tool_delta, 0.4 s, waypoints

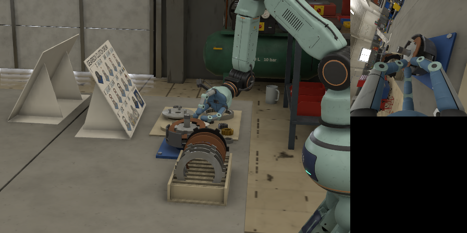R 88 546 1810, -60 31 -74, 20 95 23, 11, tips 0 -11 145, 14 5 147, -14 6 147. Base. Camera 644, 0 29 96, 100 -1 0

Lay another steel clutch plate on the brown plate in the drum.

R500489505466500499503t500497502i500502500m500501500 B500500500
